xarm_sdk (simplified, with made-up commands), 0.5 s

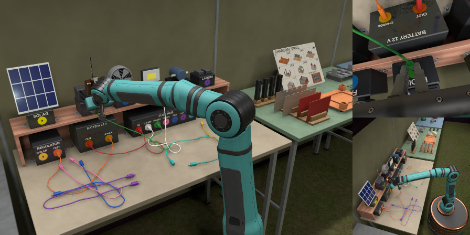R 723 430 206, 71 18 -69, -25 97 0, 12. Base. Camera -638 446 819, 86 -25 -45, -28 -96 -1
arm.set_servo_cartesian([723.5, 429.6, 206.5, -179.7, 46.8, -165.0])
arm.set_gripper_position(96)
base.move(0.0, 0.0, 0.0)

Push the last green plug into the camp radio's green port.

arm.set_servo_cartesian([746.1, 435.1, 206.4, -180.3, 46.7, -165.5])
arm.set_gripper_position(2)
base.move(-0.1, 0.0, 0.0)
